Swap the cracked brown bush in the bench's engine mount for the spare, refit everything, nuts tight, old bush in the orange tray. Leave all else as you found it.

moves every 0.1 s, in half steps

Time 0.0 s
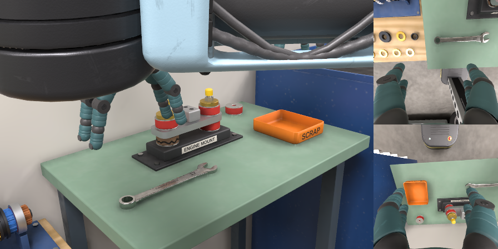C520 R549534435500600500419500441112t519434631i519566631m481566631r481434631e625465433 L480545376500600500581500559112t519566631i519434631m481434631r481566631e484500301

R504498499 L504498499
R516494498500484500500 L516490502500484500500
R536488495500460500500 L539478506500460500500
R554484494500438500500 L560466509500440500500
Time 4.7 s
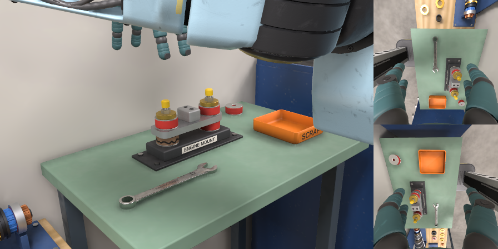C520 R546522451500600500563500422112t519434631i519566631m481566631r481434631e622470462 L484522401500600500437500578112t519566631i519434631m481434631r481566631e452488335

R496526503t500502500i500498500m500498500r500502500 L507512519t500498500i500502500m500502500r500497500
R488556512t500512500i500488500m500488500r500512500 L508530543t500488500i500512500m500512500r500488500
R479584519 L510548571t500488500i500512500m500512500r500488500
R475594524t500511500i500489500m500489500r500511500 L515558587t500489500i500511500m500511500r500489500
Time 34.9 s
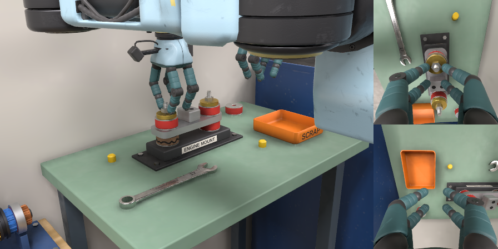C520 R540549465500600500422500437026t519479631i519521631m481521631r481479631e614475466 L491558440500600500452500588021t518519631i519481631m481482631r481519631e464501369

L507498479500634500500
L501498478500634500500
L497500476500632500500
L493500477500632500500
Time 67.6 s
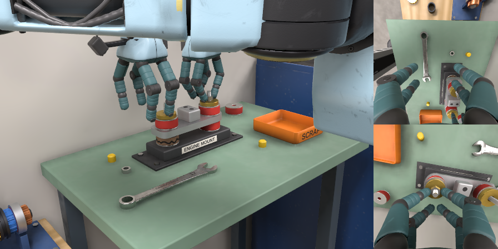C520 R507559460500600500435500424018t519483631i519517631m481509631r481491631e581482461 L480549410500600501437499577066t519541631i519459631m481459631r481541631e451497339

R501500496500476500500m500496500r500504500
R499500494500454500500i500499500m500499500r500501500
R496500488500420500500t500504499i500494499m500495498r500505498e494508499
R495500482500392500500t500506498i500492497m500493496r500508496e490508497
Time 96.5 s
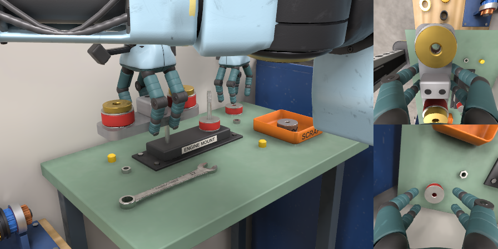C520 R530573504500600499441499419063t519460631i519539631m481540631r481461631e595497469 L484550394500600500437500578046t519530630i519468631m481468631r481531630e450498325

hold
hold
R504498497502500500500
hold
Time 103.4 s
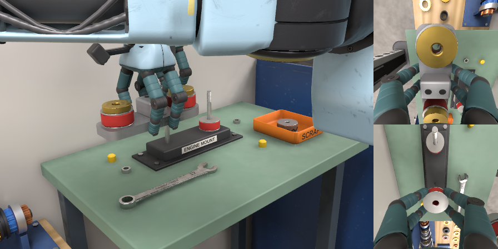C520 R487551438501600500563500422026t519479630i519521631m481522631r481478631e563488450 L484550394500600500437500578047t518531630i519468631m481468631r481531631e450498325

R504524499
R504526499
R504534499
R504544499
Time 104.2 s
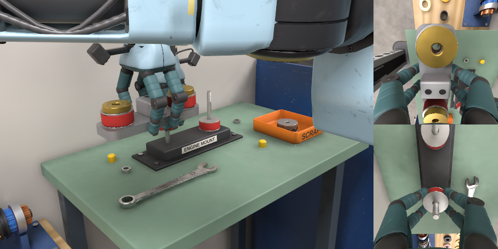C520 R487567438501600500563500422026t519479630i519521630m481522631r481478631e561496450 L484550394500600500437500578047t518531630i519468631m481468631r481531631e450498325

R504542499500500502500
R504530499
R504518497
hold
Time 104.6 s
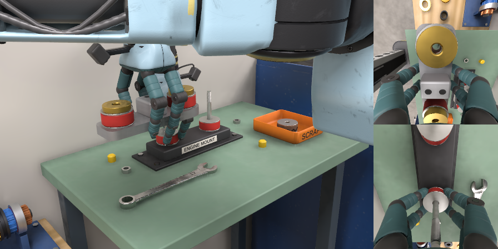C520 R487574438500600500563500422026t519479630i519522631m481522631r481478631e561499449 L484550394500600500437500578047t518531630i519468631m481468631r481531631e450498325

hold
hold
R504498499t499508498i501487496m501485495r501514495
R504500499t500503500i500495499m500495499r500505499
Rt500499500i500501500m500501500r500499500
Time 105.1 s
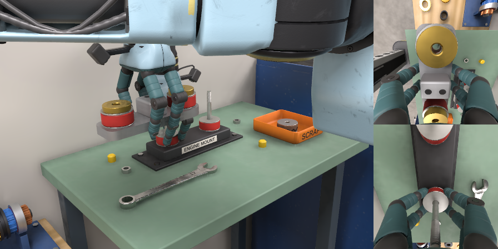C520 R487574438500600500563500422027t519479631i519522631m481522631r481477631e561499449 L484550394500600500437500578047t518531630i519468631m481468631r481531631e450498325

R504496499t500497500i500503500m500503500r500497500
R504474499t500495500i500505500m500505500r500495500
R504444499t500489500i500511500m500511500r500490500
R504412499t499489500i500510500m500510500r500490500
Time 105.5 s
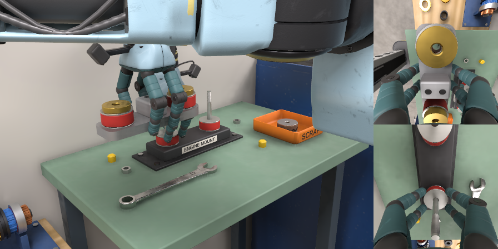C520 R487570438500600500563500422038t519473631i519527631m481527631r481472631e561497450 L484550394500600500437500578047t518531630i519468631m481468631r481531631e450498325

R506396499t499493500i500506500m500506500r500494500
R513390508500492500500t500498500r500498500
R525398519500478500500
R549432543500454498500t500501500
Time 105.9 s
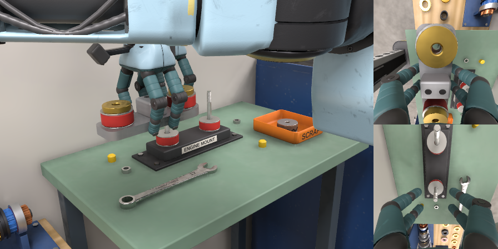C520 R489552440500600501567501426050t519466631i519533631m481533631r481466631e565488452 L484550394500600500437500578047t518531630i519468631m481468631r481531631e450498325

R572468564498432498500
R588494578498418498500e581496557
R593502583500414500500
R593504581500412500500
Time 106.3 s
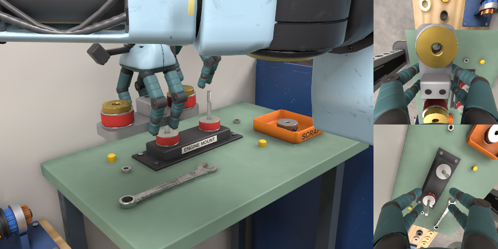C520 R502548452500600500593500464050t519467631i519533631m481533631r481467631e579486461 L484550394500600500437500578047t518531630i519468631m481468631r481531631e450498325

R593506581500412500500
R590510580500414498500
R589518580502416498500
R581538573502422498500
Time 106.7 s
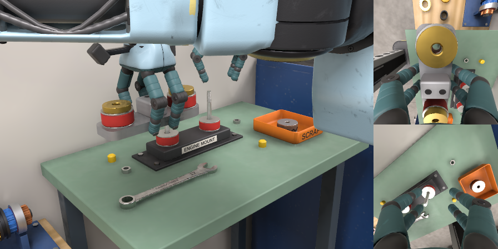C520 R518550467500600500599500517050t519467631i519533631m481533631r481467631e595489468 L484550394500600500437500578047t518531630i519468631m481468631r481531631e450498325

R572560562502432500500
R556578548500446500500
R542584536500460500500
R532580526500470500500
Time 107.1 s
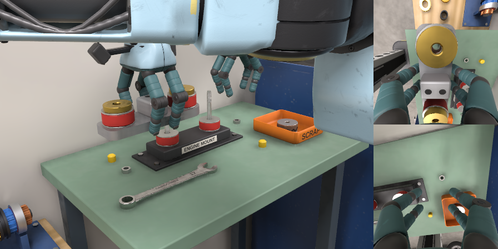C520 R529563477500600500586500551050t519467631i519533631m481533631r481467631e605495471 L484550394500600500437500578047t518531630i519468631m481468631r481531631e450498325

R525572519502478500500e508526503
R518560512502484500500e500518500
R511546506 Le501504506
R507528503500496500500
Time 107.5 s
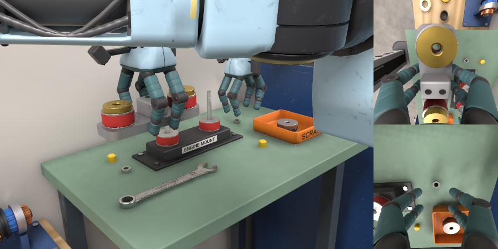C520 R532575480500600500580500561050t519467631i519533631m481533631r481467631e606499471 L484550394500600500437500578047t518531630i519468631m481468631r481531631e450499325

hold
hold
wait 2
R502498498
hold
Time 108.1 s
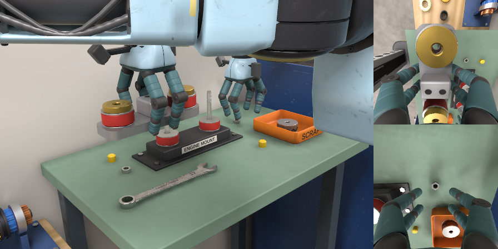C520 R532576480500600500579500561050t519467631i519533631m481533631r481467631e605499471 L484550394500600500437500578047t518531630i519468631m481468631r481531631e450498325

R499498496
hold
hold
hold
R502514500500504500500 L506494511
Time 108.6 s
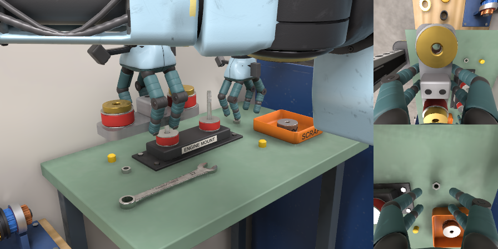C520 R532576480500600500579500561050t519467631i519533631m481533631r481467631e605499471 L484550394500600500437500578047t518531630i519468631m481468631r481531631e450498325

R502530500500508500500 L510496527
R502540500500508500500 L515496544
R502536500 L518496556
R504522499 L522494568
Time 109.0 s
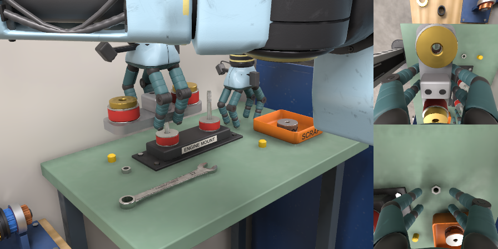C520 R532582480501600500582500558050t519467631i519533631m481533631r481467631e604502471 L486550401500600500437500578047t518531630i519468631m481468631r481531631e451498333

L523494577502498500500
R504502497 L527496585e519492588
L527496591e525492591
L528496593502500500500e529494587
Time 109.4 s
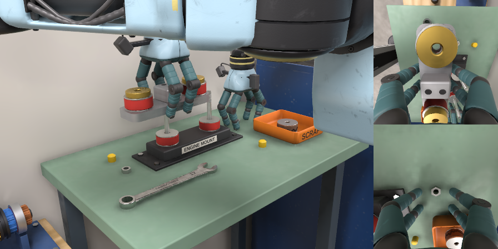C520 R532583480500600500582500558049t518467631i519533631m481533631r481467631e604502471 L490550416500600500437500577047t518531630i519468631m481468631r481531631e454498349

Re500508500 L528494593e535498586
L525496587e538500579
Rt500499501r500501500 L524496581504500499500e539502571
L521494574m499556459r499445462e537500559
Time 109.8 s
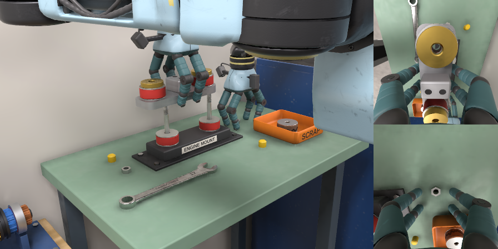C520 R532583480500600500582500558049t518467631i519533631m481533631r481467631e604503471 L494551430501600500437500577046t518531630i519468631m481468631r481531631e460498364

L520494566e539500557
L516494556502500500500e535496545
L513494547
L509494537
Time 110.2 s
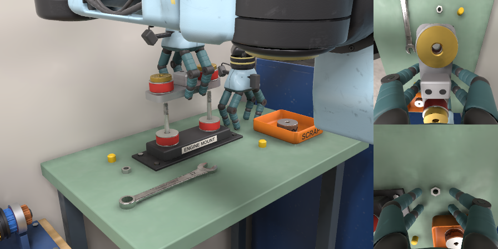C520 R532583480500600500582500558050t519467631i519533631m481533631r481467631e604503471 L498551443501600500437501577046t518531630i519468631m481468631r481531631e467497373

L508494529
L507494517
hold
L502494498502500500500
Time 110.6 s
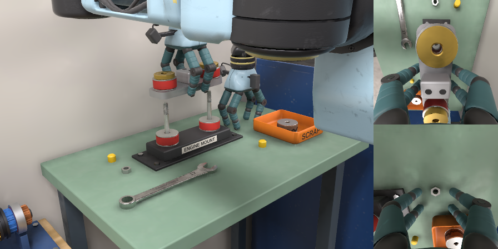C520 R532583480500600500582500558050t519467631i519533631m481533631r481467631e604503471 L499551448501600501437500577046t518531630i519468631m481468631r481531631e470497376

hold
hold
Rt500500499
hold
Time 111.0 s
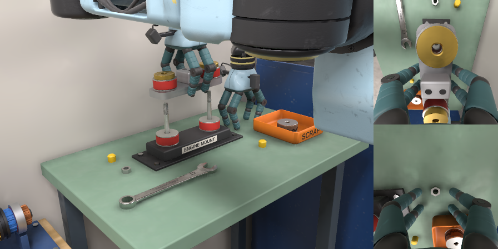C520 R532583480500600500582500558050t519467631i519533631m481533631r481467631e604503471 L499551448501600501437500577046t518531630i519468631m481468631r481531631e469497376

L500494498
L497494496
Rr500499500
hold
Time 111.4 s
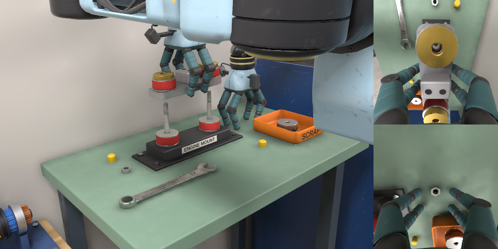C520 R532583480500600500582500558050t519467631i519533631m481533631r481467631e604503471 L498551448501600501437500577046t518531630i519468631m481468631r481531631e469497375

Rt500500501
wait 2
Rt500505500i500495500m500495500r500505500 L502506498
R502502498500498500500 L502518498500500502500
L502526498
R502502498500496500500t500505500i500495500m500495500r500505500 L500528498
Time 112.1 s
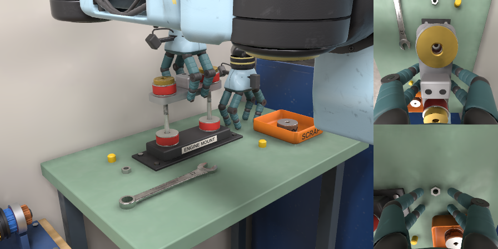C520 R532583480500600500581500558043t519471631i519529631m481531631r481471631e604503471 L498554448501600501437499577046t518531630i519468631m481468631r481531631e469499376

Rt500505500i500495500m500495500r500505500 L502530498
R502502498500496500500t500505500m500495500 L499530496
R502502498500496500500t500505500i500495500m500495500r500505500 L499528496
R502502498500496500500t500505500i500495500m500495500r500505500 L500524498
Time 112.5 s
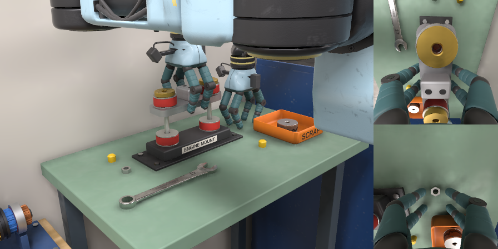C520 R532583480500600500580500560035t519475631i519526631m481528631r481475631e604503471 L498560448501600501437499577046t518531630i519468631m481468631r481531631e469502376

R502502498500496500500t500505500i500495500m500495500 L502514498
Rt500505500i500495500m500495500r500505500
R502502498500496500500t500505500i500495500m500495500r500504500
Rt500505500i500495500m500495500r500504500
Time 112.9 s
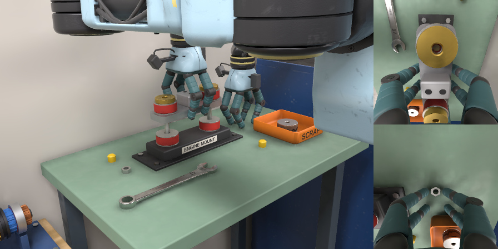C520 R532583480500600500579500562023t519481631i519519631m481524631r481481631e604503471 L498563448501600501437499577046t518531630i519468631m481468631r481531631e469503376

R502504498500496500500t500505500i500495500m500495500r500504500 Li499556461m499556460r499445462
R502504498500496500500t500505500i500495500m500495500r500504500
Rt500505500i500496500m500495500r500504500
R504504499500496500500t500501500i500500501m500495500r500504500
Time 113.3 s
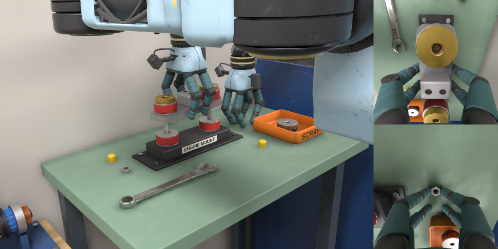C520 R532583480500600500577500564014t519485631i519516631m481519631r481485631e604503471 L498563447501600501437499577047t518531630i519468631m481468631r481531630e469503376

R504504499m500495500r500504500
R504504499500496500500t500499500m500495500r500504500
R502504498500496500500i500501500m500495500r500504500
R502504498500496500500m500495500r500504500
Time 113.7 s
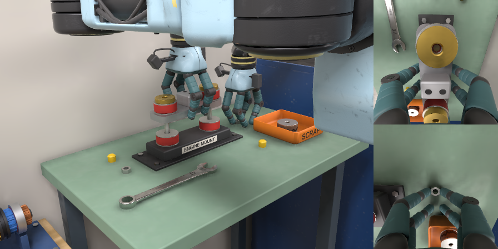C520 R532583481500600500576500565014t519484631i519515631m481514631r481490631e605503471 L498563448501600501437499577047t518531630i519468631m481468631r481531630e469503376

R502504498500496500500m500495500r500504500
Rm500495500r500499500
R502504498500496500500m500495500
R502502498m500495500 Lt501461484i499556460m499556459r499445462
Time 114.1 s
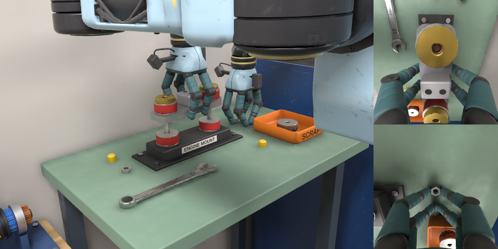C520 R532583481500600500574500567015t519484631i519516631m481510631r481491631e605503471 L498563448501600501437499577047t518531630i519468631m481468631r481531630e469503376

R502500498m500495500 Li499556460m499556459r499445462
R502496498t500502499i500498499m500499499r500502499 Li499556460m499556459r499445462
R502490498i500496499r500503499 Li499556461m499556460r499445462
R502482498t500503499m500500499 Li499556461m499555460r499445462
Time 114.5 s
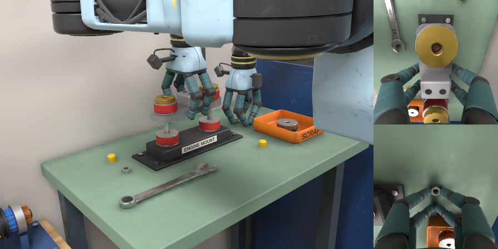C520 R532582481500600500574500567014t519485631i519516631m481507630r481491630e605503471 L498563448501600501437499577046t519531630i519468631m481469631r481531631e469503376

R501474496
R501468496
R501464496
R502462498
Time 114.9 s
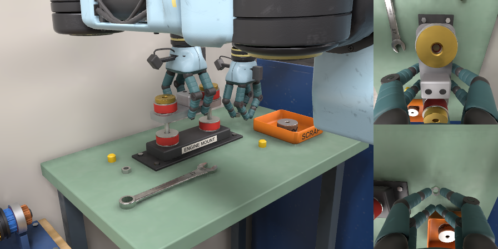C520 R533577481499600500574500567014t519485631i519515631m481507630r481492630e606501471 L498563448501600501437499577046t519531630i519468631m481469631r481531631e469503376

R502474498
hold
hold
hold
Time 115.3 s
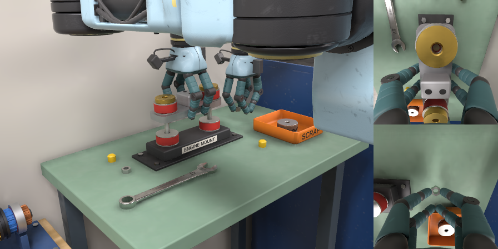C520 R533574481500600500574500567014t519485631i519515631m481507630r481492630e607499471 L498563448501600501437499577046t519531630i519468631m481469631r481531631e469503376

L501506496
L501518496
L499528496
L499528496
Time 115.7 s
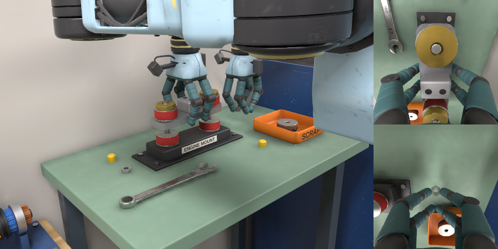C520 R533574481500600500574500567014t519485631i519515631m481507630r481492630e607499471 L498567448501600501437499577046t519531630i519468631m481469631r481531631e470504376

L499524496
L502518498
L502510498
hold
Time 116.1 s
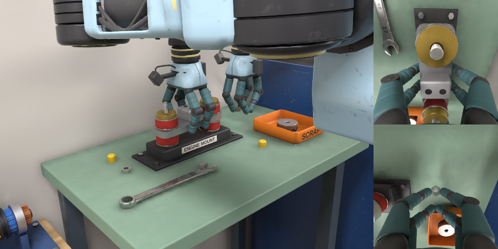C520 R533574481500600500574500567014t519485631i519515631m481507630r481492630e607499471 L498571448501600501437499577046t519531630i519468631m481469631r481531631e470507376

hold
L499494496
hold
hold
R506474489500482500500 L501500496t499470490i499547475m499547474r499453476
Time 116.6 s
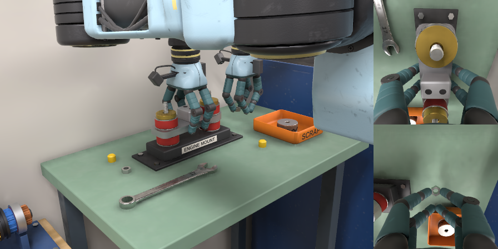C520 R533574481500600500574500567014t519485631i519515631m481507630r481492630e607499471 L498571448500600501437499577046t519531630i519468631m481469631r481531631e470507376

R514452482500462500500 Lt500489498i500518495m500518495r500482495
R520440473500438500500 Lt500501500i500499500m500499500r500501500
R525444466500422500500 Lt501503500i500497500m500497500r500503500
R529448463500414498500e528478498 Lt500505500i500495500m500495500r500505500
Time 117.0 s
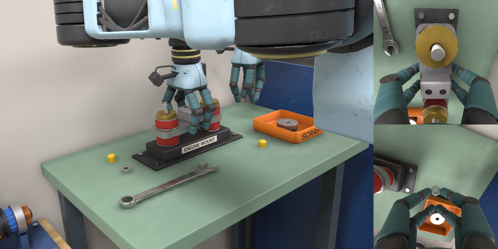C520 R536566477499600500548500588014t519485631i519515631m481507630r481492630e611496471 L498572447500600501437499577051t519533630i519466631m481466631r481534631e470507376

R531450461500412498500e530480498 L500494498t500508500i500492500m500492500r500508500
R531452461500412498500e528478496 L500470498t499508500r500508500
R529452461500410498500 L500440498t499505500i500496500r500505500
R529452463500410498500 L499410496m500498500
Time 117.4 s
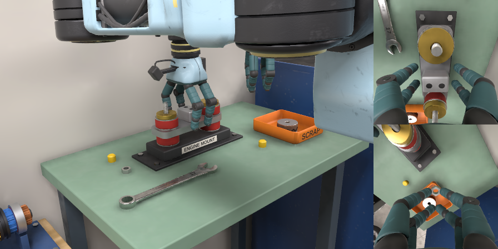C520 R541557471500600501495499600014t519485631i519515631m481507630r481492630e617492470 L498567448500600501437499577066t519541630i519459631m481459631r481541631e470505376

R529452463500412498500 L499392494500504500500
R527458466500420500500 L490402487500526500500
R522464471498434498500 L478424477500554500500
R513476480498458498500 L467456468500576500500
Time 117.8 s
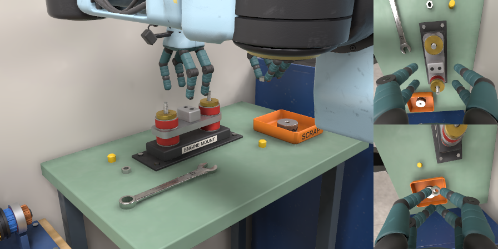C520 R546549465499600501447499585014t519485631i519515631m481507630r481492630e622491469 L497550446501600502448499586066t518542630i519459631m481459631r481541631e468497374

R504488489 L462482463500586500500
L460498461498590500500
L462502461498592502500
L462502461498594502500
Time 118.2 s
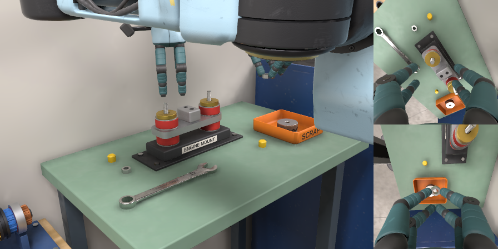C520 R546548464500600500440500580014t519485631i519515631m481507630r481492630e623491469 L490548440501600501501499600066t518542630i519459631m481459631r481541631e463497367

L462502461500594502500
L462502461500592500500
L462502463500592500500
L462502463498592500500
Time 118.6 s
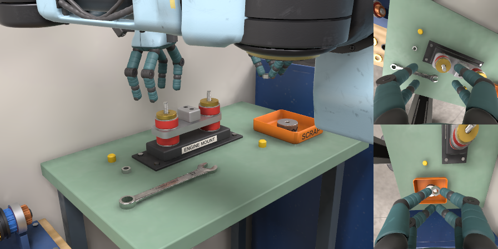C520 R547548464500600500440500580014t519485631i519515631m481507630r481492630e623491469 L483548433501600501556499583066t518542630i519459631m481459631r481541631e458498360

L462502463500594502500
L462502461500594502500
L462504461500592502500
L462506461498592500500
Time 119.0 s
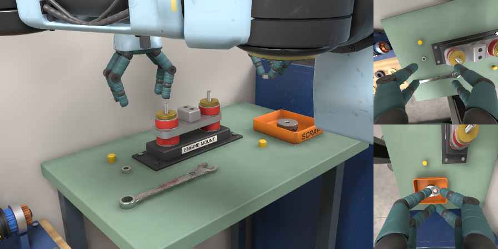C520 R546548464500600500440500580014t519485631i519515631m481507630r481492630e623491469 L476549427500600500593500538066t518542630i519459631m481459631r481541631e455499353

L462512461498592500500
L462524463500594500500
L463542465500590502500
L469566470500574502500e491518467
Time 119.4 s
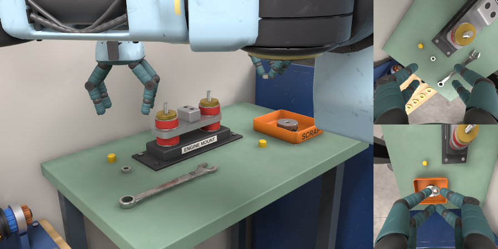C520 R546548464500600500440500580014t519485631i519515631m481507630r481492630e623491469 L469553420500600500598500481066t518542630i519459631m481459631r481541631e452501345

L478586477500556500500
L486590484500538500500
L490584487500526500500
L495568493500516500500
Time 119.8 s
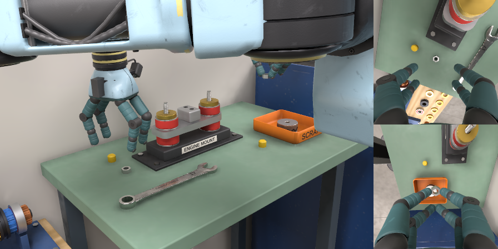C520 R546548464500600500440500580014t519485631i519515631m481507630r481492630e623491469 L465569417500600500589500454066t518542630i519459631m481459631r481541631e452506342

L497554494
L499532496502504500500
hold
L502502498
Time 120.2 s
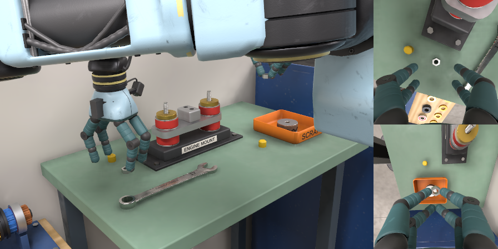C520 R546548464500600500440500580014t519485631i519515631m481507630r481492630e623491469 L464576417500600500587500450066t518542630i519459631m481459631r481541631e452509342

hold
hold
hold
R477498497500488500500
